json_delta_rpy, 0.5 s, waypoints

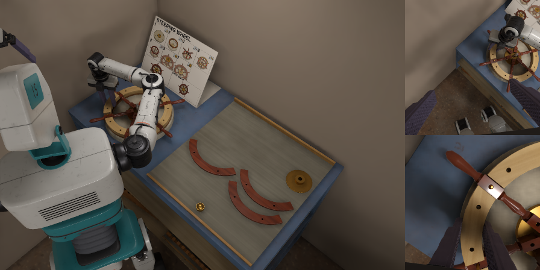R 569 -214 71, 0 0 -100, -59 -81 0, 35. L 417 52 529, 27 -25 -93, -23 -95 19, 128. Base. Camera -639 -185 1311, 55 -24 -80, -39 -92 0

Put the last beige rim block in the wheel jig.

{"right": {"position": {"x": -1.1, "y": -0.8, "z": -10.2}, "grip": 0.00}, "left": {"position": {"x": -0.1, "y": 0.0, "z": 0.0}}}
